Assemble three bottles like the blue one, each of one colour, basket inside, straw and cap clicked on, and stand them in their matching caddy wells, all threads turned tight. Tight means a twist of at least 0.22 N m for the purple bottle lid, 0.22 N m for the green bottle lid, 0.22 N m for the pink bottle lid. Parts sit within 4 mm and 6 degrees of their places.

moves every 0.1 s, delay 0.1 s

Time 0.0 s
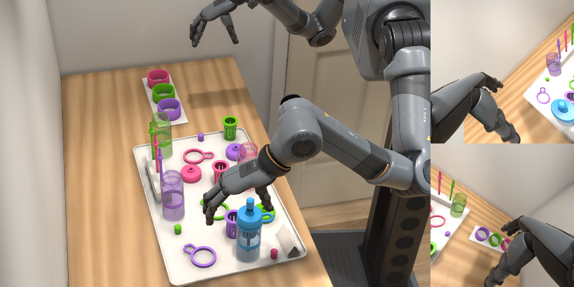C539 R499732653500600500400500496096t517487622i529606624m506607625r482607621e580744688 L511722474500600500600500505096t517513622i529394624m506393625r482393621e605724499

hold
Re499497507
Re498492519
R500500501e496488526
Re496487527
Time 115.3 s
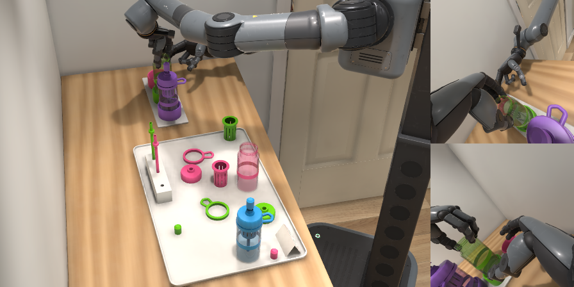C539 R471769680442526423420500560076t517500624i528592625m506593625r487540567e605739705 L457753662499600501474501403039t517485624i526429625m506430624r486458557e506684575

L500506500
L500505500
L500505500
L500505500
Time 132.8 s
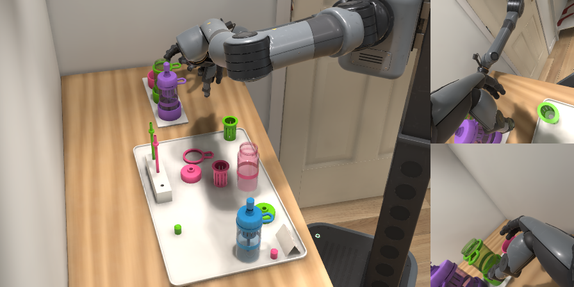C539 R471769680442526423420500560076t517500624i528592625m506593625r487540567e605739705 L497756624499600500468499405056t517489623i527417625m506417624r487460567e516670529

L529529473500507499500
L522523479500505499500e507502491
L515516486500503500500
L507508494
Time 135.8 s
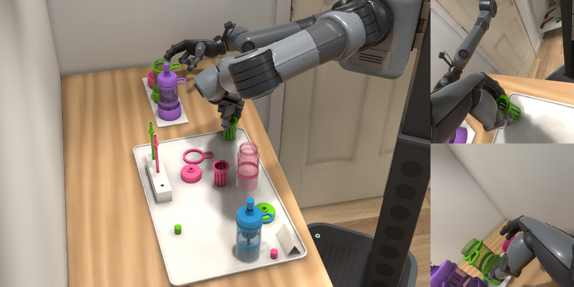C539 R471769680442526423420500560076t517500624i528592625m506593625r487540567e605739705 L509777613499600499459499409033t517480623i526431625m506431624r487460566e520677524

Lr500500497
Lr500500497
L500498500
L500490500
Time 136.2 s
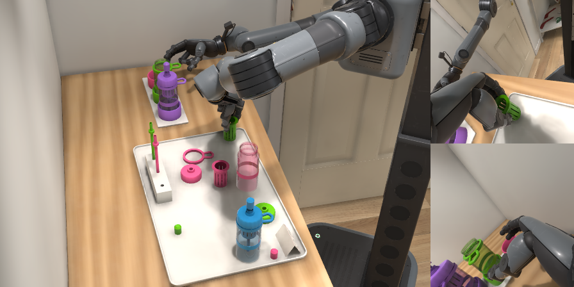C539 R471769680442526423420500560076t517500624i528592625m506593625r487540567e605739705 L509777613499600499459499409032t517479623i525431625m506431624r487460562e520677524

L499479501t501495500r500499499
L496465504
L491455509
L484450516e498481504
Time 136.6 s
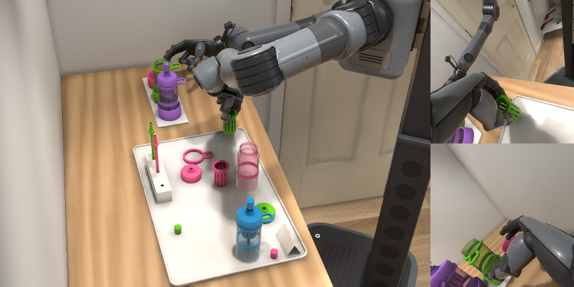C539 R471769680442526423420500560076t517500624i528592625m506593625r487540567e605739705 L508768614499600499459499409032t517479623i525431625m506431624r487459561e521673522

L477451522e492485512
L471455528e487490519
L467461532e483496525
L464466535e480499532
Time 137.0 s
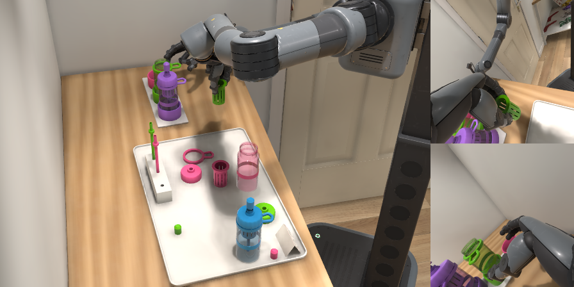C539 R471769680442526423420500560076t517500624i528592625m506593625r487540567e605739705 L499748622499600499459499409032t517479624i525431625m506431624r487459561e519667526

L462471537e480501536
L460476539e480503542
L458481540e482504546
L457487541501500500500e484509551
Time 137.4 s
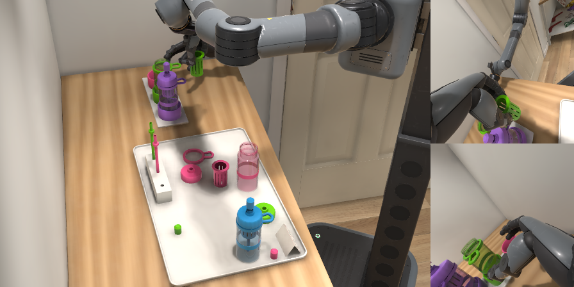C539 R471769680442526423420500560076t517500624i528592625m506593625r487540567e605739705 L483734638500600499459499409032t517479624i525431625m506431624r487459561e510667542

L457494541e487511557
L459505539e492515560
L463515534e498515560
L476521522e502515544
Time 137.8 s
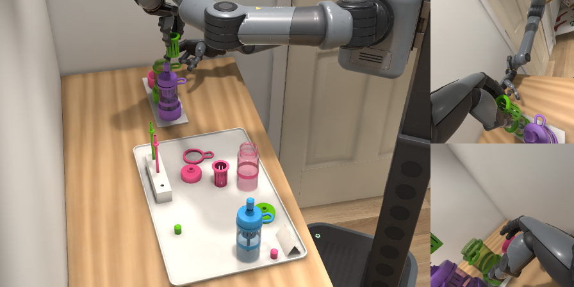C539 R471769680442526423420500560076t517500624i528592625m506593625r487540567e605739704 L465731656501600500459501409032t517479624i525431625m506431624r487459561e505672566

L488520510
L496514502
hold
hold
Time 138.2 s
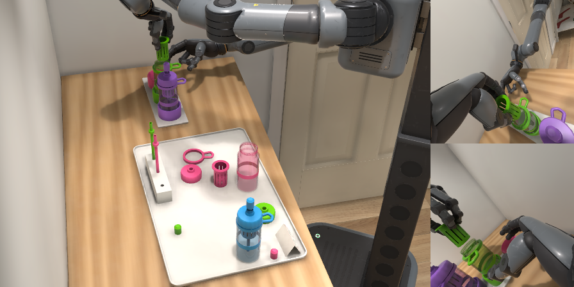C539 R471769681442526423420500560076t517500624i528592625m506593625r487540567e605739705 L458739662501600500459500409032t517479624i525431625m506431624r487459561e506677580

hold
L499501500
L499502499
L499504499
